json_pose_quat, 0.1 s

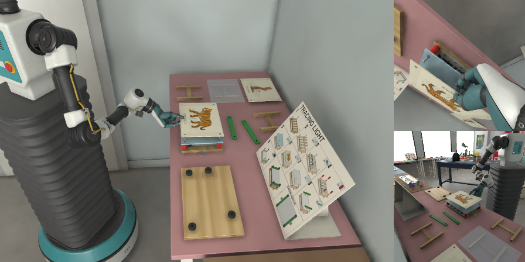R 284 -504 94, 51 -86 0, -4 -3 -100, 0, tips 15 39 124, 23 52 125, 7 51 125, -10 43 56, -22 42 51. Base. Camera -653 -1091 906, 69 37 -62, 48 -88 1
{"arm": {"position": [0.284, -0.504, 0.094], "rotation": [0.172, -0.205, 0.675, -0.687], "gripper": 0.000, "thumb": [0.015, 0.039, 0.124], "index": [0.023, 0.052, 0.125], "middle": [0.007, 0.051, 0.125], "ring": [-0.010, 0.043, 0.056], "little": [-0.022, 0.042, 0.051]}, "base": [0.000, 0.000, 0.000]}

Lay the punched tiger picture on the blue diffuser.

{"arm": {"position": [0.284, -0.504, 0.092], "rotation": [0.164, -0.208, 0.677, -0.686], "thumb": [0.015, 0.050, 0.120], "index": [0.023, 0.050, 0.124], "middle": [0.006, 0.046, 0.122], "ring": [-0.010, 0.044, 0.056]}}
